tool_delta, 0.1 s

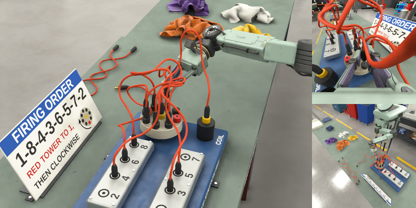R 47 734 1169, -63 35 -69, -73 3 68, 15. Base. Camera 911, 0 57 82, 100 0 0

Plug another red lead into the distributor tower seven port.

R500500500500500500485 B500500500
